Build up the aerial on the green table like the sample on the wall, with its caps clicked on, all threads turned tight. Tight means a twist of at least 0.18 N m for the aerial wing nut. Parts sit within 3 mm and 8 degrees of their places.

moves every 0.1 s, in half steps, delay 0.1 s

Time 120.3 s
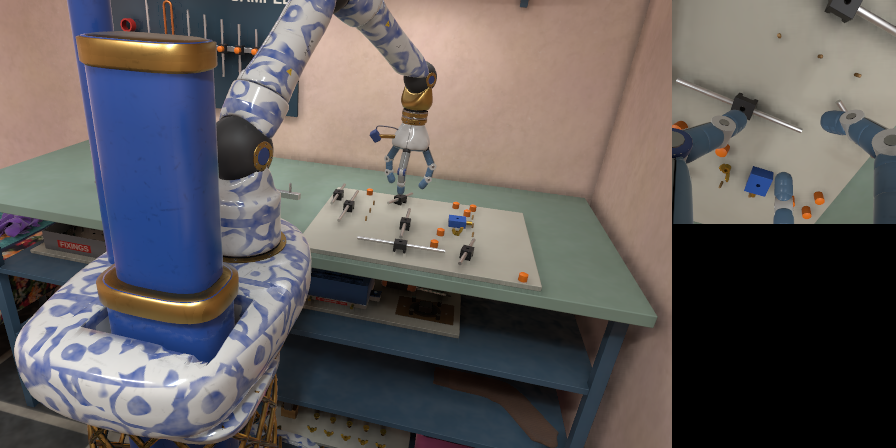C524 R551597532499600499537501593072t500456647i538522646m462521647e493492490

R628532482501538496500
R614528485501534496500
R592522489501526496500
R565516494501518498500
R542510497501512498500
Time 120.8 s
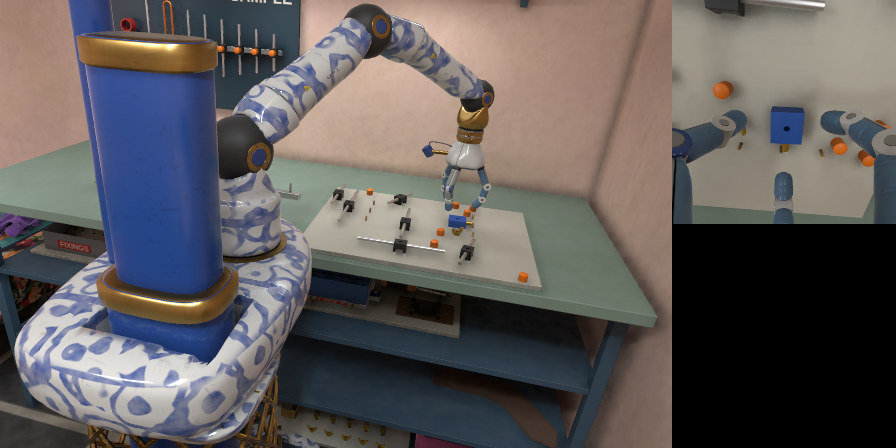C524 R581604527499600499563501578072t500456647i538522646m462521647e513511494

R522506500
R508502501501502498500
hold
hold
hold
hold
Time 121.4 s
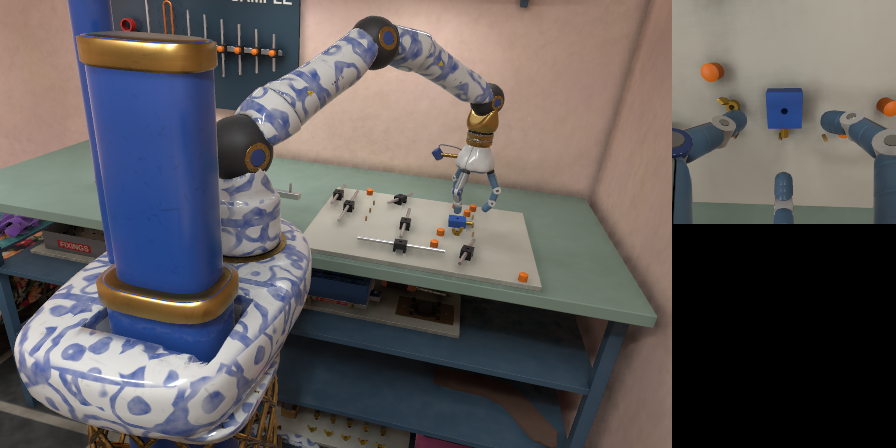C524 R585605527500600500566500575072t500456647i538522646m462521647e517516494

R498512499t500503500i498499500m503499500
R498526499t500506500i496497500m505498500
R500538500
R500542500t500506500i496497500m505497500
R498536499t500506500i496498500m505497500
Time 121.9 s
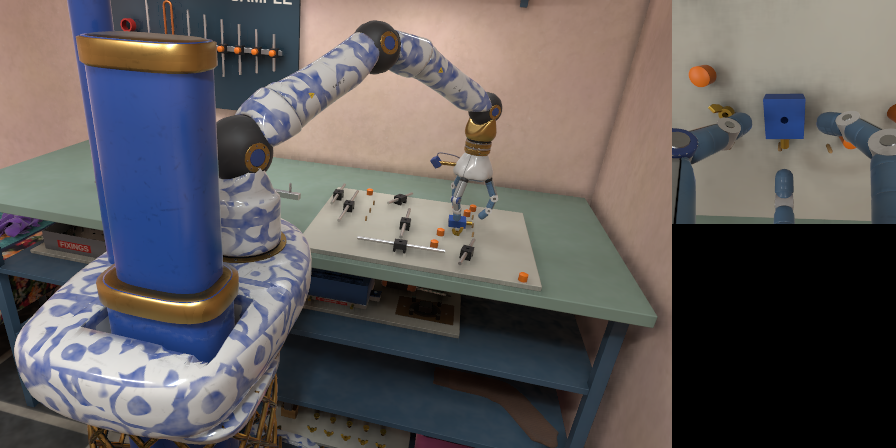C524 R585611527500600500566500575063t500461647i535520647m466520647e518518495

R498524499t500506500i496498500m505497500
Rt500506500i496498500m505497500
R500504500t500506500i496498500m505497500
R500500500t500506500i496498500m505497500
Rt500506499i496498500m501499499
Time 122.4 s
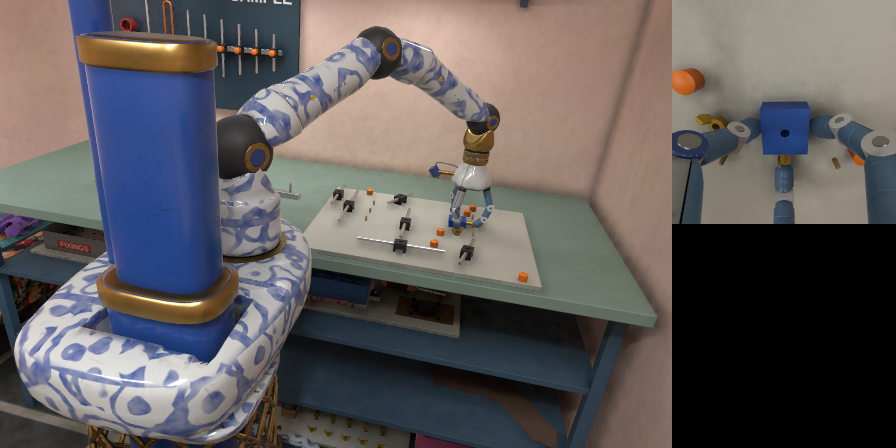C524 R585616527500600500566500575047t500470647i529517647m473516647e519520495

Rt500506499i496498500
Rt500503499i497498499m505497498
Rt500507497i491493496m513492496
Rt500512495i485490493m519489493
Rt500513495i484489493
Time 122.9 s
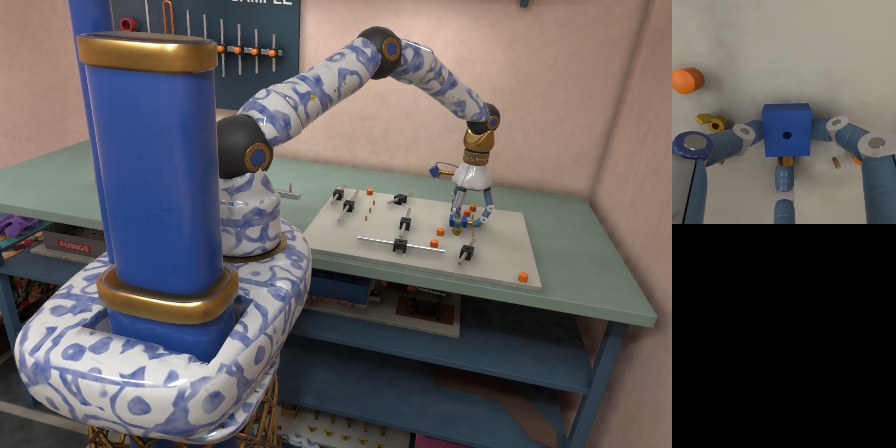C524 R586616527500600500566500575041t500474646i526517646m475515646e519520495

hold
hold
R497482501i485488493
R496458500
R487422501500504500500
R473396504500510500500
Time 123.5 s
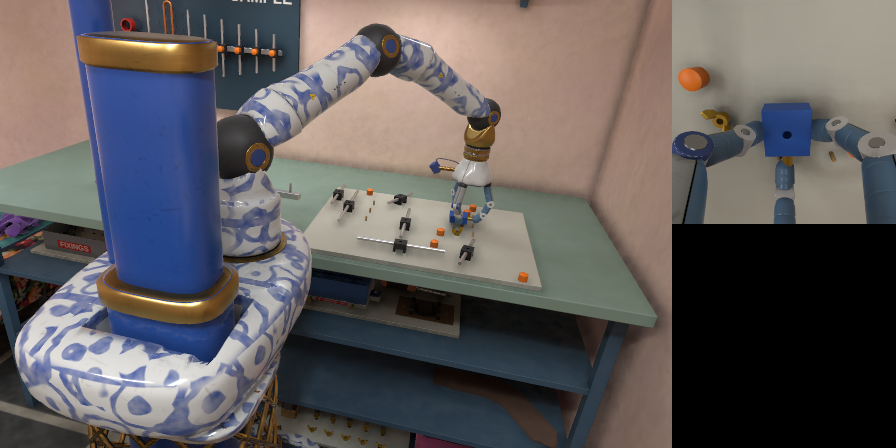C524 R585612527500600500566500575039t500475646i526516646m477514646e518518495

R438394510500522500500
R402408515500534500500
R372436518499542502500
R357462518497548501500
R350482520497552501500
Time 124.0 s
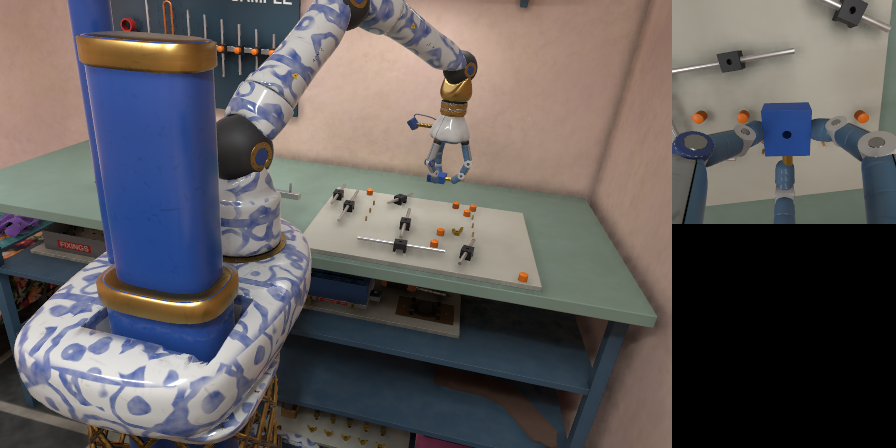C524 R565588530501600501582499557039t500475646i526516646m477514646e499497492

R348494519497554501500
R348498519497554501500
R347498521499552502500
R348498519499552502500i485488494m514491494e422476475
R350500520499552502500
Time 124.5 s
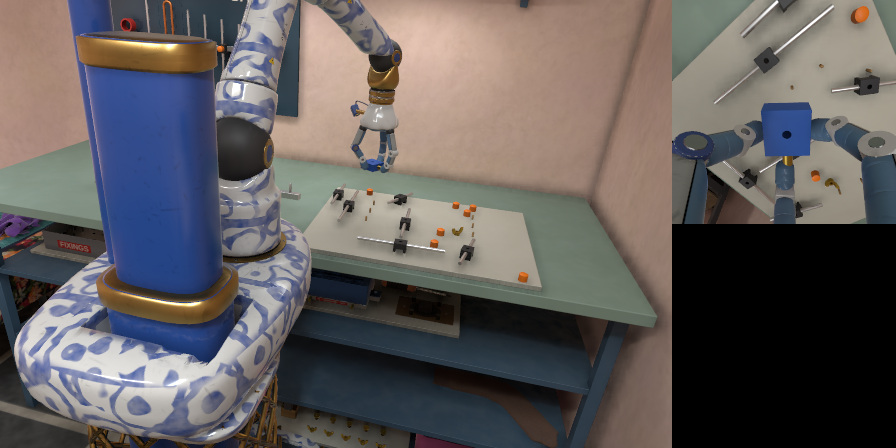C524 R524586536501600501599499511039t500475646i526516646m477514646e473483486

R350500520499552502500
R350498520497552501500
R352498521497552501500
R352500521499552502500
R357500518500550500500
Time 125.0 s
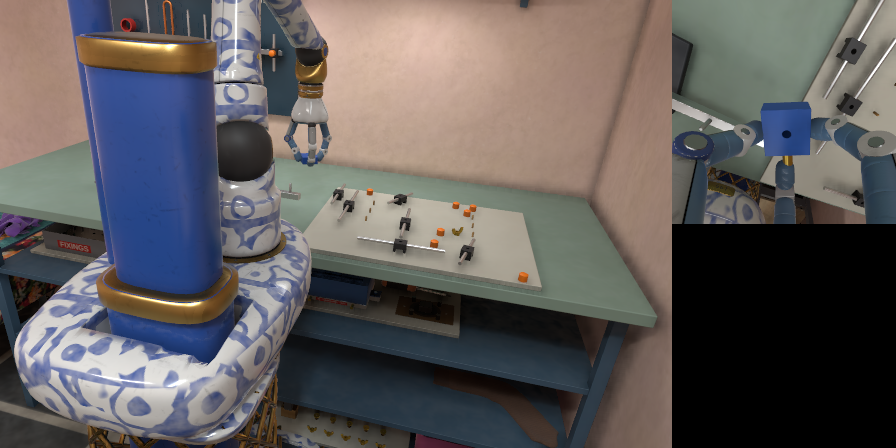C524 R482586542501600500593499463039t500475646i526515646m477514646e455480479

R369500517500546500500
R393500515502538501500
R418500512501530503500
R443500508499520502500
R464500505500512500500
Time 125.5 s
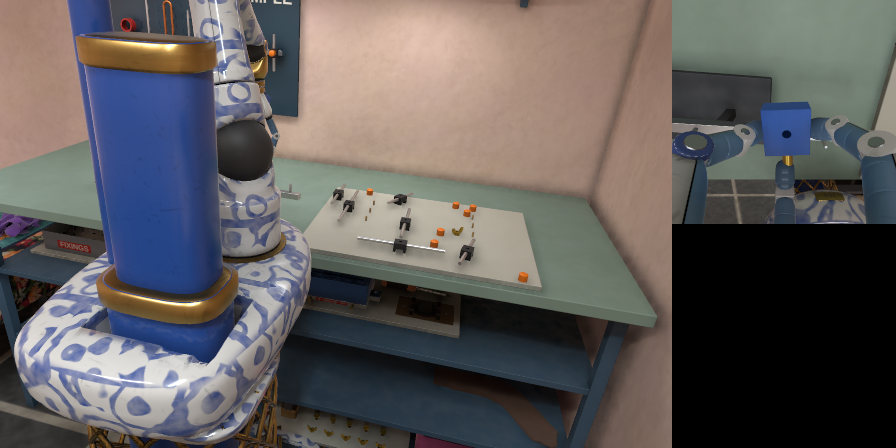C524 R449586546501600500571500430039t500475646i526515646m477514646e443481477

R481500503
R496498500501502503500
Ri485488493m513491494
R500500500
hold
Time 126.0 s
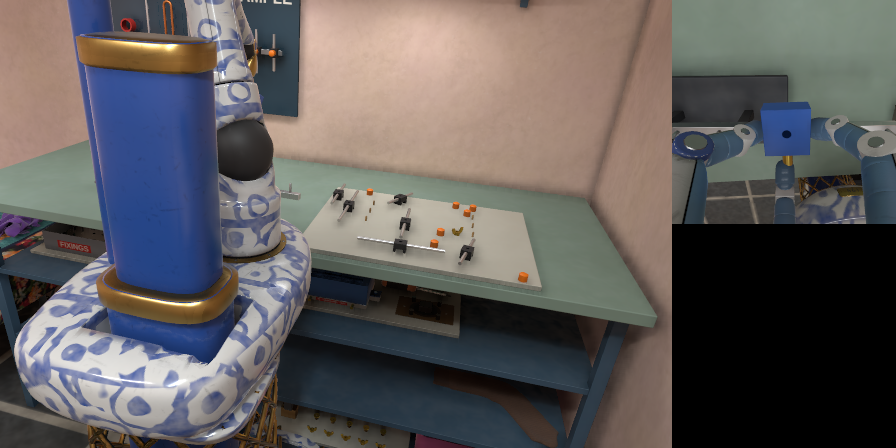C524 R444586547500600500567500426039t500475646i526515646m477514646e441481477

B499504500
B498510500
B496516500
B495523500
B494529500
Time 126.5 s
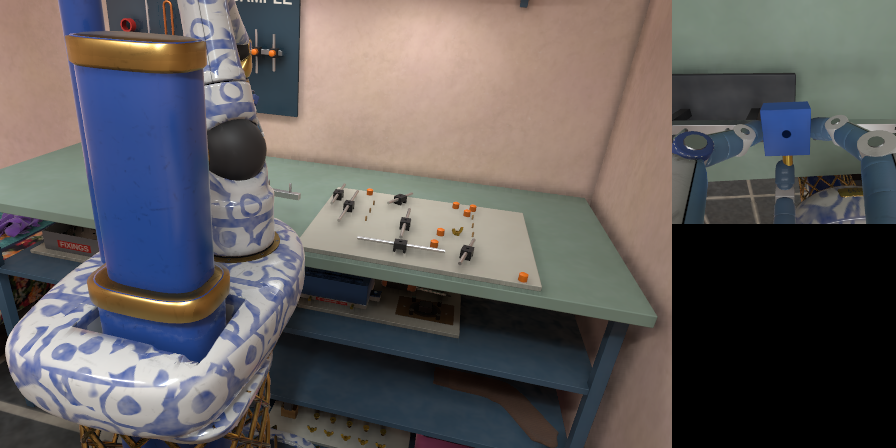C524 R440586547500600500567500426039t500474646i527515646m477514646e437481478

B492534501
B491537501
R501498498 B491540500
B491542500
B491542501
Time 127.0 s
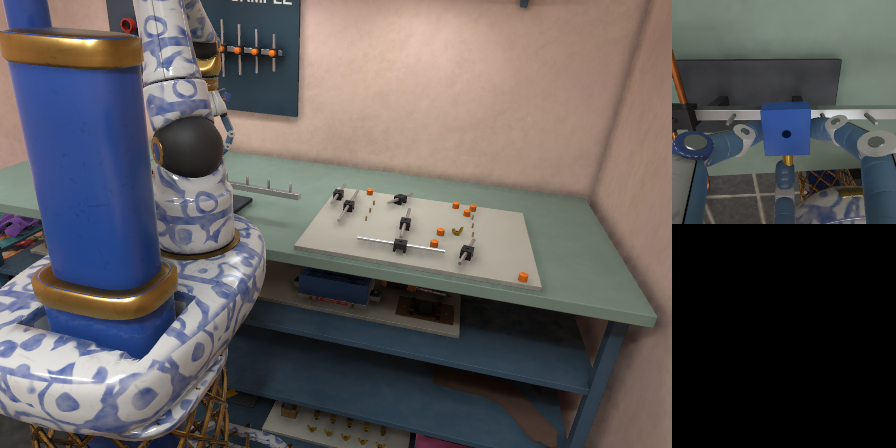C524 R421586547500600500567500426039t500474646i527515646m477514646e418481478

Rt501513495i484488493m512491495 B490541501
B491539500
B492537500
B493532500
B494526500
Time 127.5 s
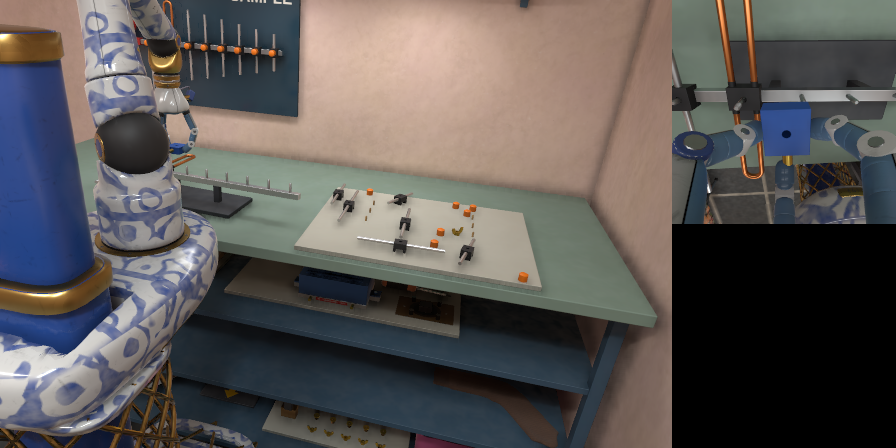C524 R398586548500600500567500426039t500474646i526515646m477514646e395481478

B495521500
B496515500
B498508500
hold
hold
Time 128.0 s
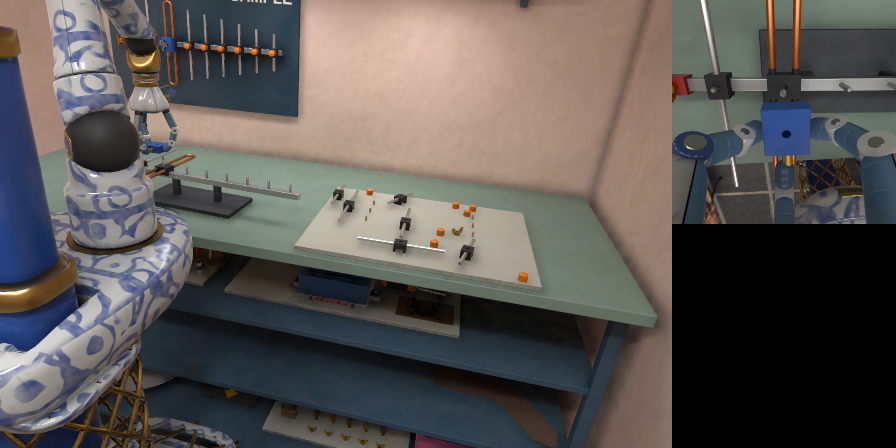C524 R387586548500600500567500426039t500474646i526515646m477514646e385481479

hold
Rt501514494i484487492m511491495
R501500503
R501502507500502500500
R501504509t501513495m511492496
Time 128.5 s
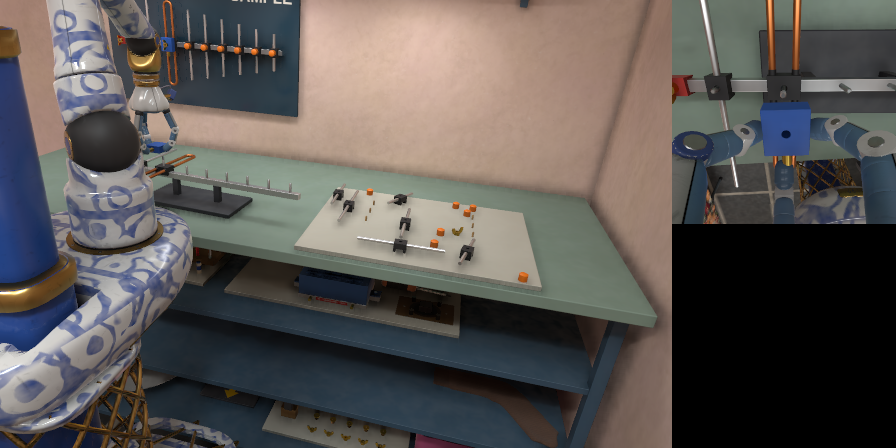C524 R388586548500600500567500426039t500474646i526515646m477513646e385481479

R502504512
R502504512500502500500
R503504510
R503502510
R502502512502502501500
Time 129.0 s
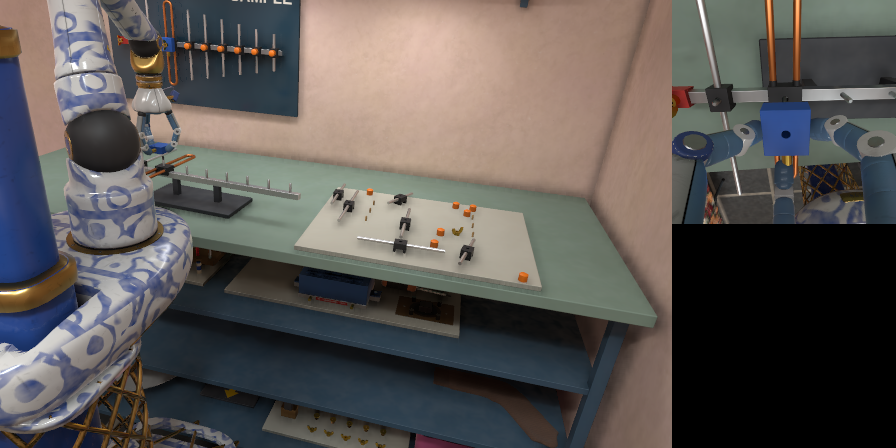C524 R388587551500600500566500425039t500474646i526515646m477513646e384483482

R500504511
R501504509500502500500
R500506504
R502510501
R501512498
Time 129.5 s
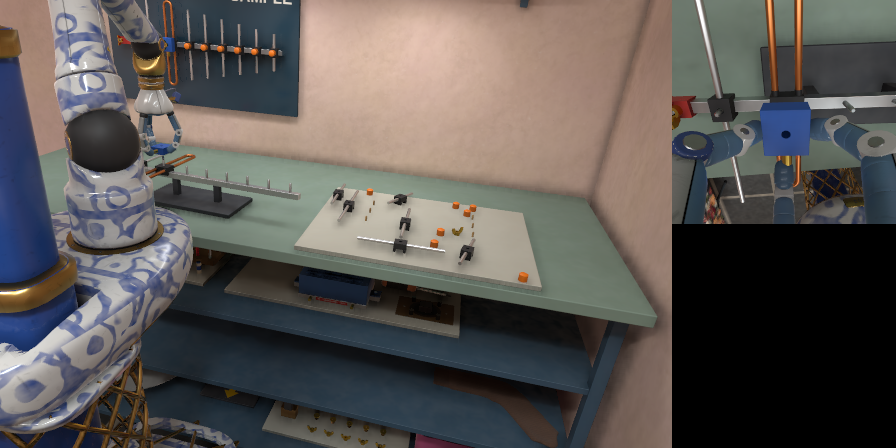C524 R388589553500600500565500424039t500474646i526515646m477513646e383484484

R500510500
R500510500
R500510500
R501510498
R501510498
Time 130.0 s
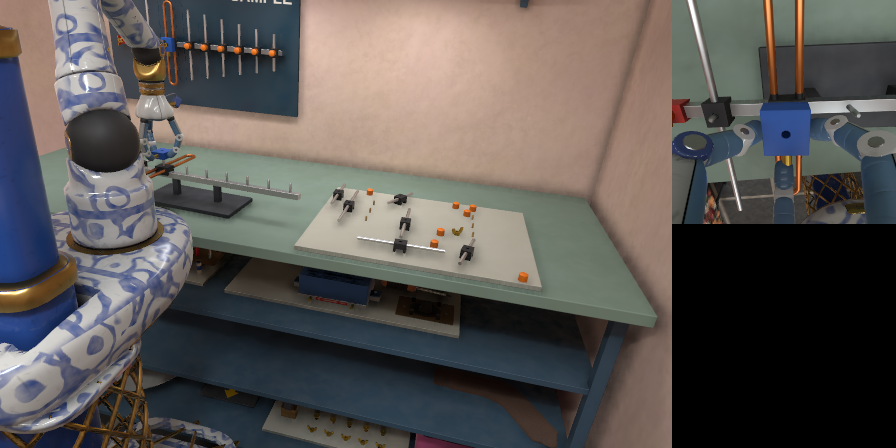C524 R388592553500600500565500424039t500474646i526515646m477513646e383485485

R500510500
R500512500t501514495m510493496
R500512500
R500510500
R500510500
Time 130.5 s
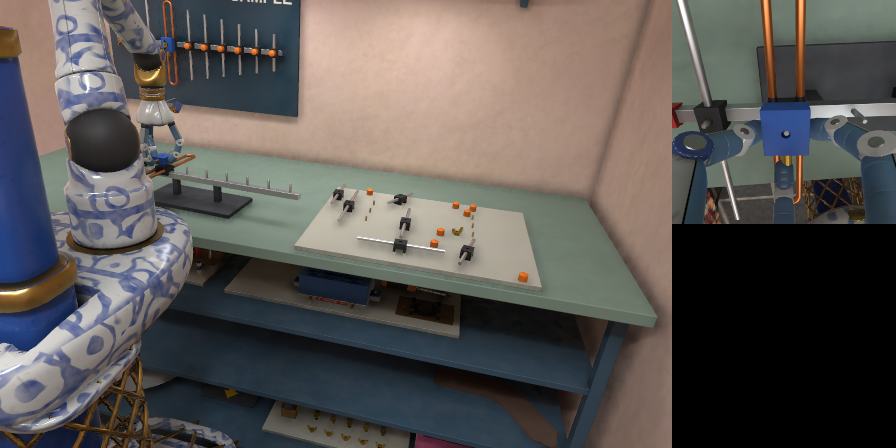C524 R388595553500600500565500424039t500474647i526515646m477513646e382486487

R500510500t501514494i485487492
R500510500
hold
Rt501514494i486487493
hold
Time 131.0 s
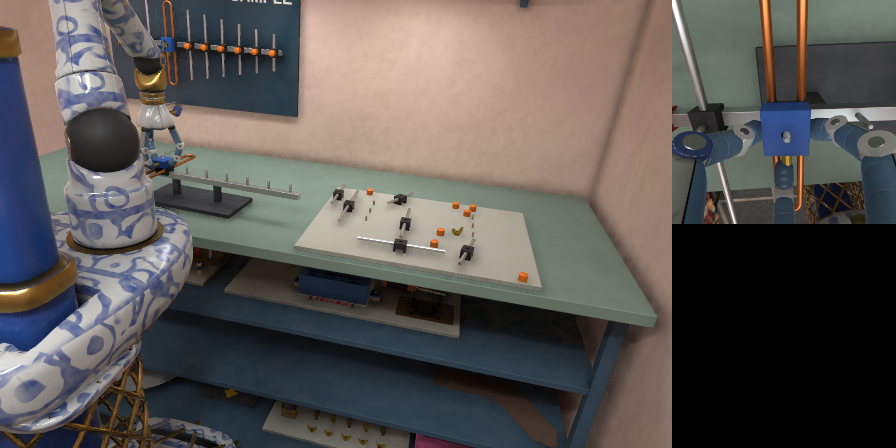C524 R388597553500600500565501424039t500474646i526515646m477514646e382487488

hold
Rt501508497i491492497m506496498
R500498500t500501500i498499500m501499500
Rt500499500i501500500m499500500
Rt500499500i501501500m499501500
Rt500498500i502500500m498501500
Rt500498500i502501500m498501500
Rt500492500i506503500m494504500
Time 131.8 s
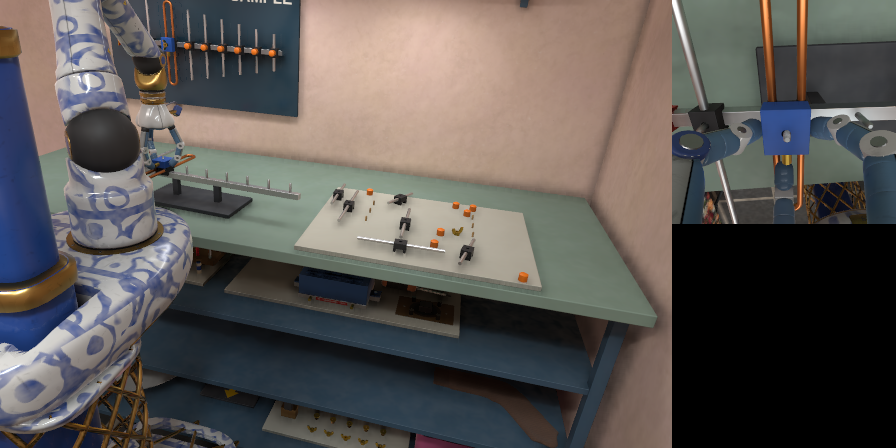C524 R388597553500600500565501424045t500471647i528516646m475515647e382487488

Rt500493500
Ri503502500
R500498500
R500484500t500498500m498501500
R504466500
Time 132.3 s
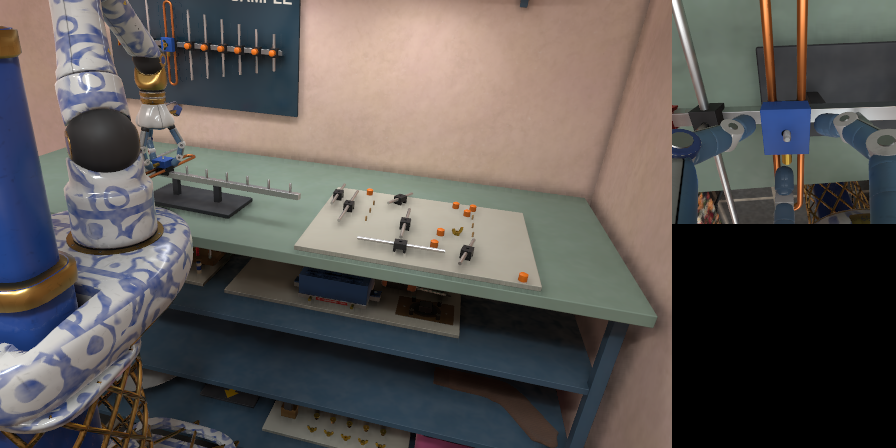C524 R388597553500600500565501424057t500464647i533519646m469518647e382487488

R522456498500498500500
R549454496500494500500
R588468494500488500500
R620488492498484499500
R636498489498482499500
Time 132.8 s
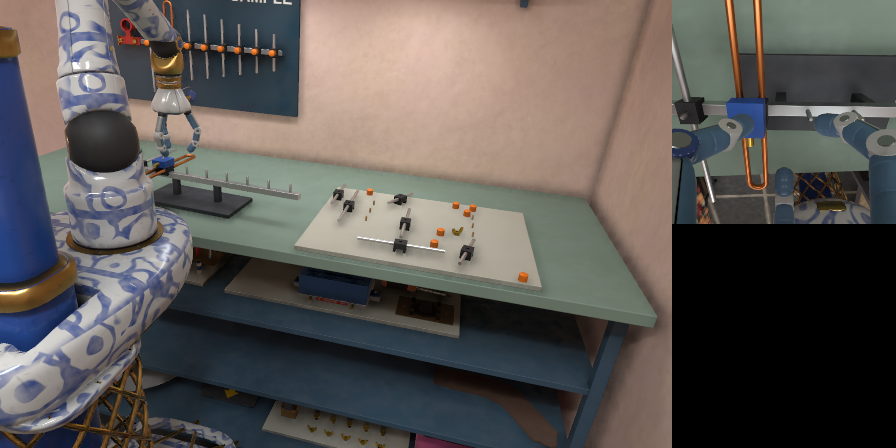C524 R403587552500600501570501428060t500462647i533519646m468519647e388483483

R644500489500482500500
R645500487500482500500
R644500489500482500500
R644500490500482500500
R646500489501482498500
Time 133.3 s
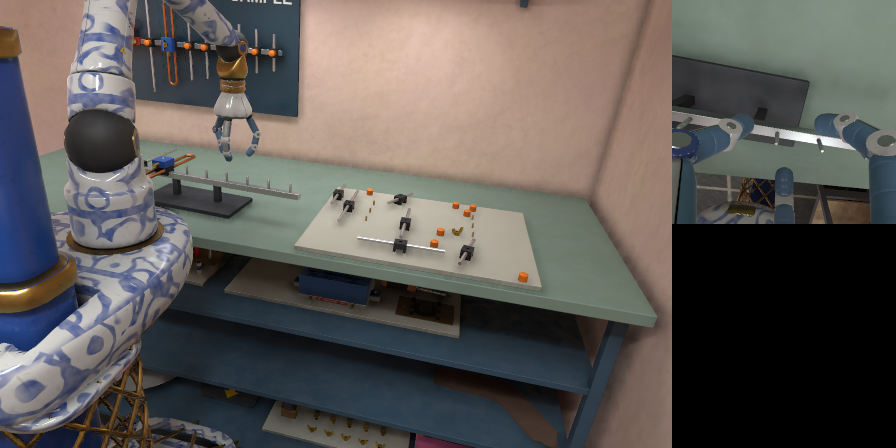C524 R442587549499600500581501441060t500462647i533519646m468519647e403484489

R647502488501482498500
R644502489503482499500
R642500490503482499500
R640500489501482498500
R628502491501484498500
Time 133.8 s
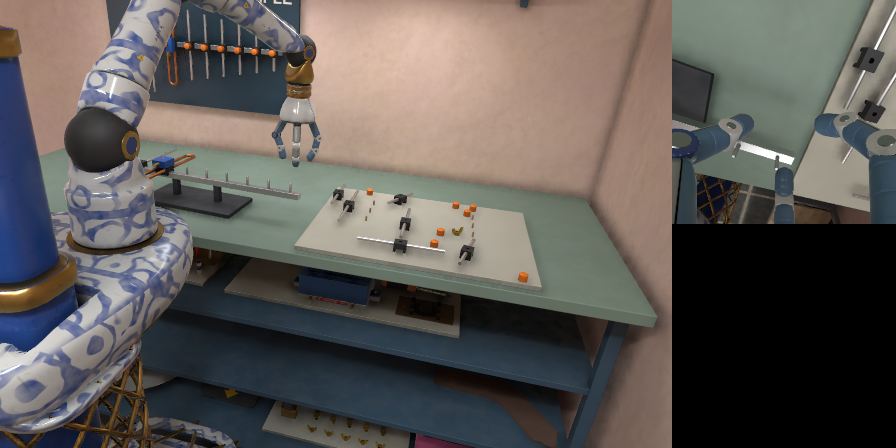C524 R482587546499600500590501456060t500462647i533519646m468519647e423492498

R611506492503484499500
R594528492503484499500
R578554494501486498500
R555568496501488498500
R538568498501490498500
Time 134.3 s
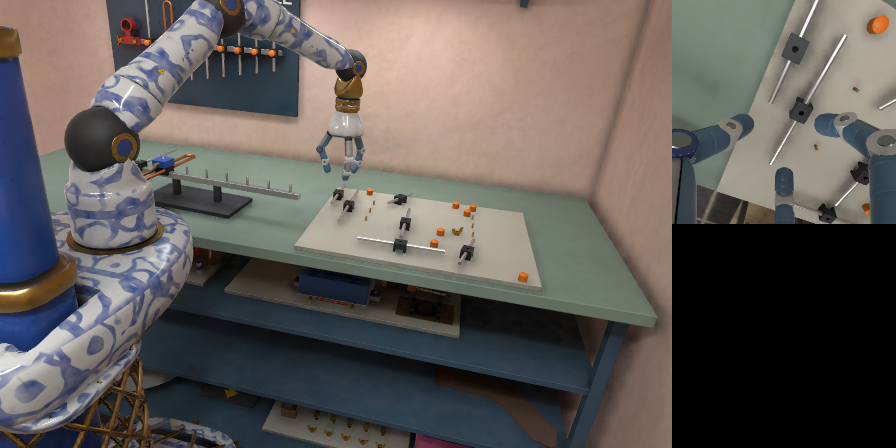C524 R509595543499600499595501470060t500462647i533519646m468519647e443506502

R520552499501492498500
R510534502
R504516501503498499500
R500504500
hold
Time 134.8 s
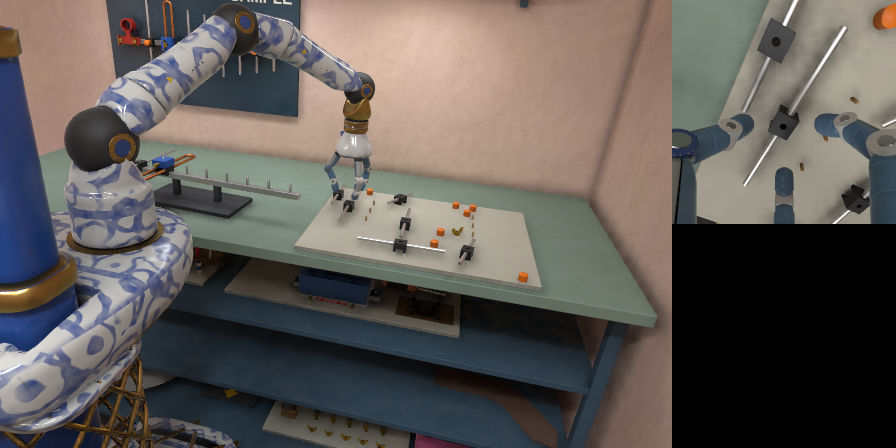C524 R514605543500600500597500475060t500462647i533519646m468519647e449514504

hold
hold
hold
R500510500t500505500i496498500m505497500
R498524499
R498534499t500505500i496498500m505497500
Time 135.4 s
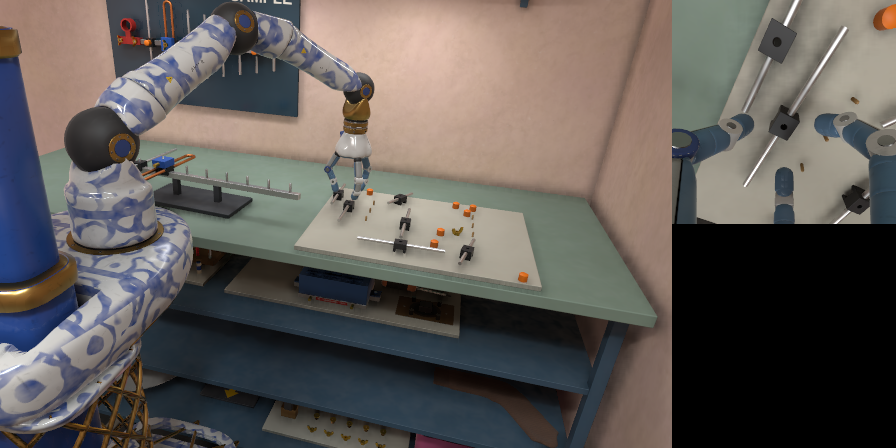C524 R514606543500600500597500475058t500463647i532519646m468519647e449514504

R498536499t500505500i496498501m505497500
R501530498t500505500i496498501m505497500
R501520498t500505500i496497500m505497500
R500510500t500505500i495497500m505497500
Rt500505500i495497500m505497500
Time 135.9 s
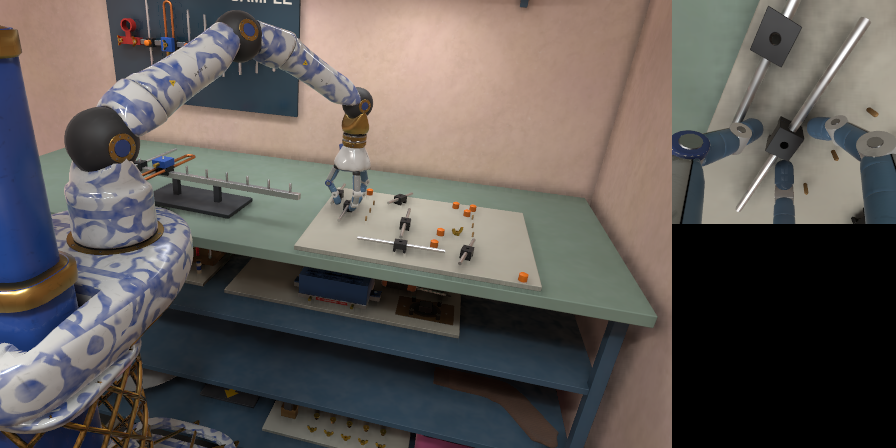C524 R514614543500600500597500475042t500472647i526515647m476514647e451517505

Rt500505500i495497500m505497500
Rt500505500i495497500m505497500
Rt500505500i499499499m501499499
Rt500505500i499500499
Rt500505500
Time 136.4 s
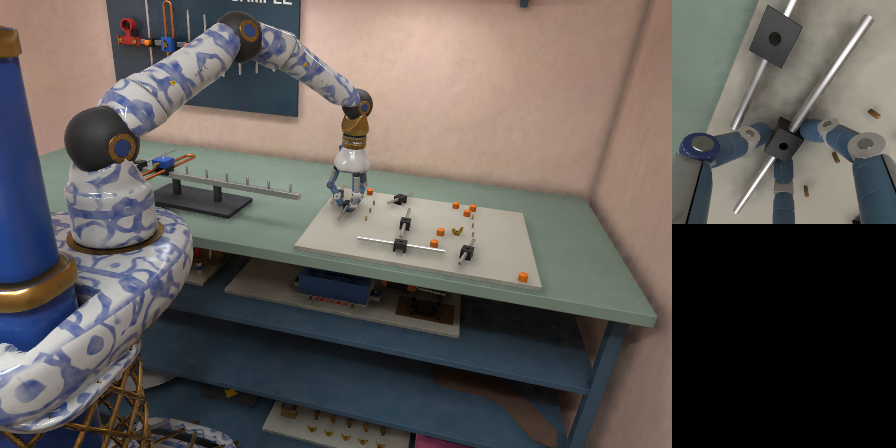C524 R514615543500600501597500475029t500479647i522512648m481511648e451517506

Rt500503499i493497498m507496498
Rt500506496i487492495m514492494
Rt500511494i481489491m520489490
hold
Ri482492492
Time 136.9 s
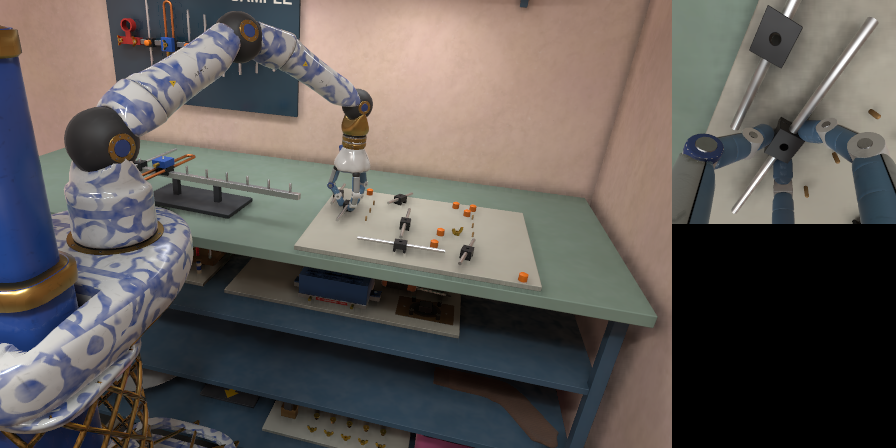C524 R514615543500600501597500475025t500482646i521511646m482509647e451517506

hold
hold
R500482500
R498460499
R489430500e474466494
R473404502
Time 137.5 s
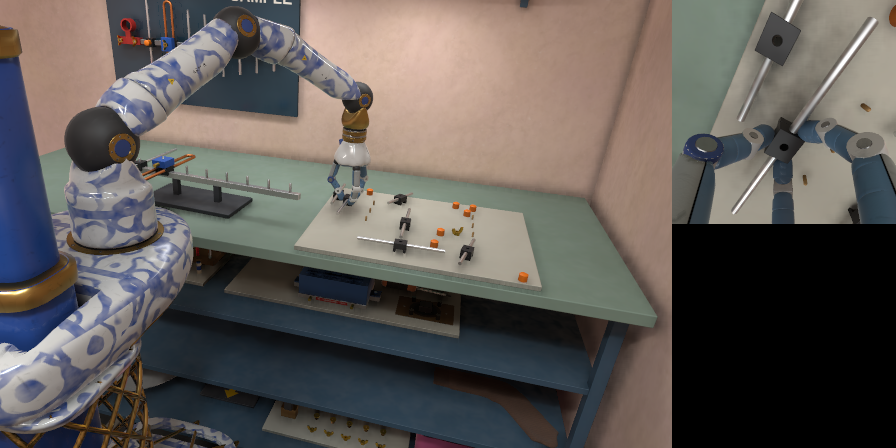C524 R513609543500600501597500475025t500482646i520510646m482509647e450515505

R438402505
R401416506497502501500
R374440508
R359464508497502501500
R353484506i482493492m519492491
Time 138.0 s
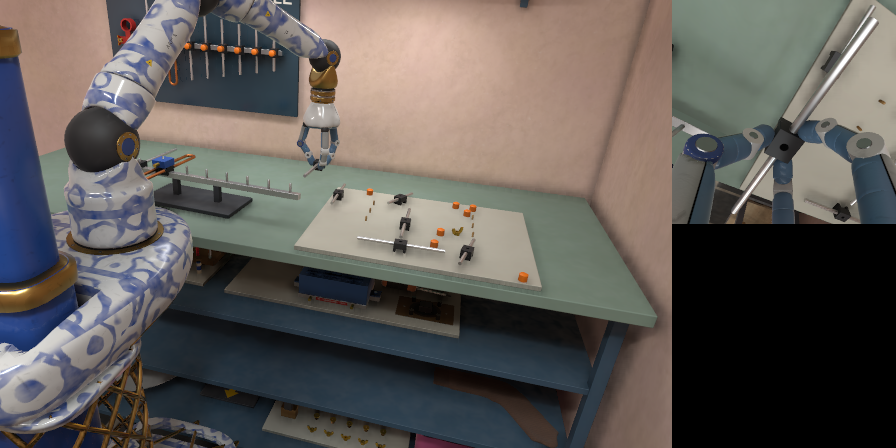C524 R489588545500600501597500474025t500482646i520510646m482509647e432497500

R351494507497502501500
R351498507
R351498507497502501500
R353498508
R353500508499502502500
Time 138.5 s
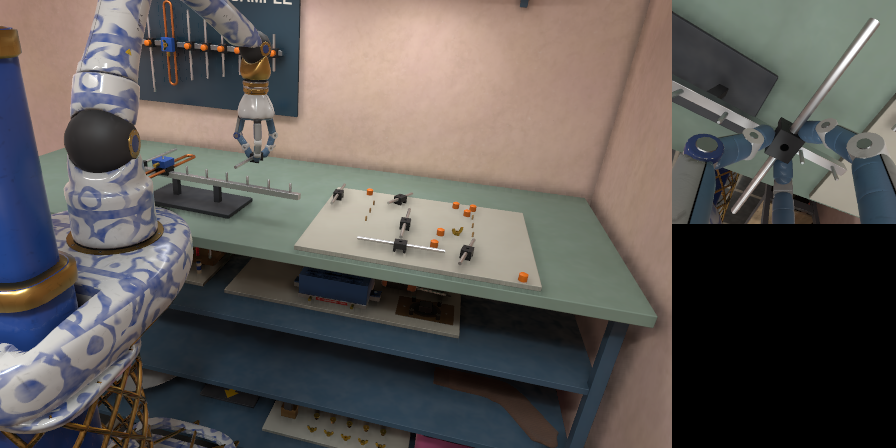C524 R449587547501600500596499472025t500482646i520511646m482510647e410485490

R360500507499502502500
R369498506499502502500
R388500505
R412500504500502500500
R441500502
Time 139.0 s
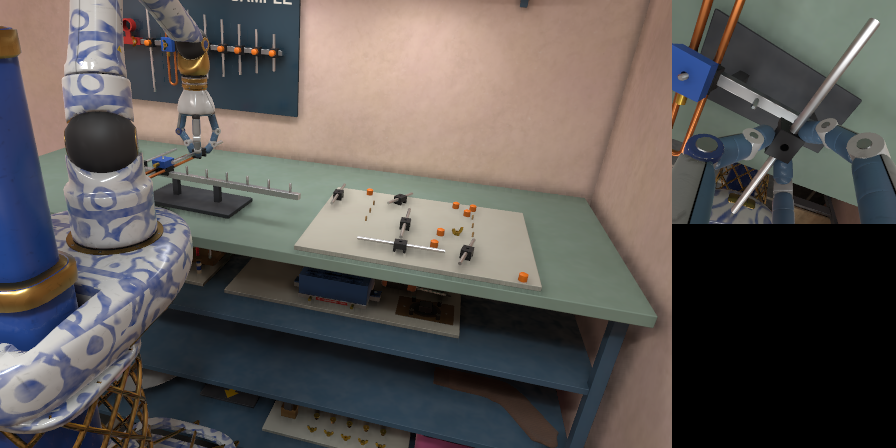C524 R414587549500600500596500470025t500482646i520511646m482510647e398481483

R465500501
R484500502499500502500
Rm519493491
hold
hold
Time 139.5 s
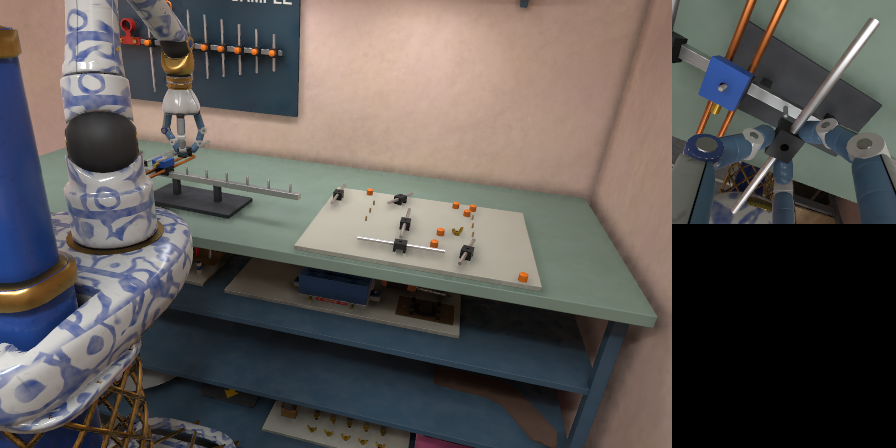C524 R407587549500600500595500470025t500482646i520511646m482510647e395481482

R502502501
R502506501
R501508503500498500500
R501510503
R500510504500498500500
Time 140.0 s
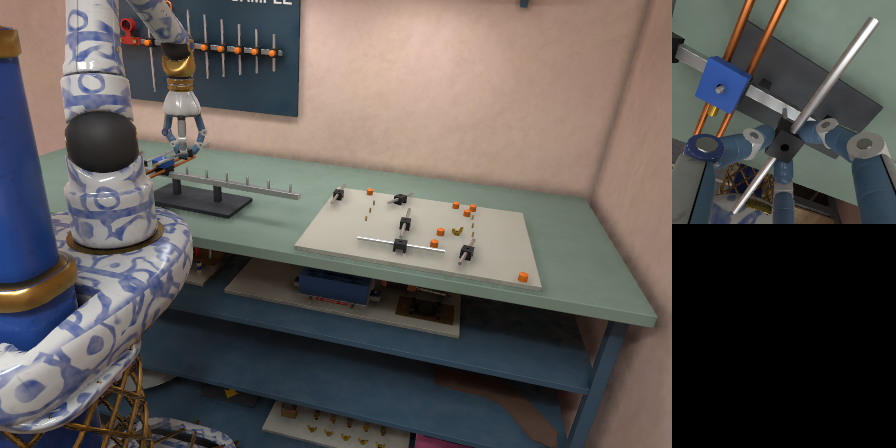C524 R407588550500600500596500471025t500483646i520511646m482510647e395481483

R499510502500498500500
R499510502500498500500
R501510503500498500500
R500510504500498500500t500511495i481494492
R500510504500498500500
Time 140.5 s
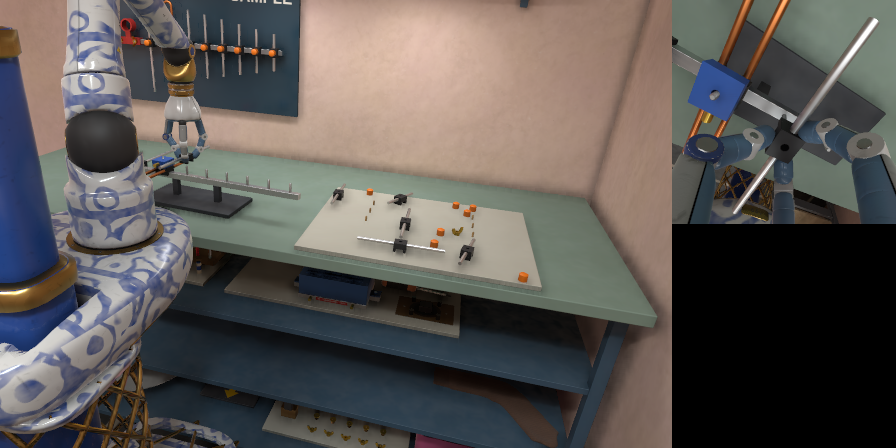C524 R407591550500600500596500472025t500483646i520511646m482510647e394483485

R499510502
R500510500
R501510498
R501512498m520493491
R500512500
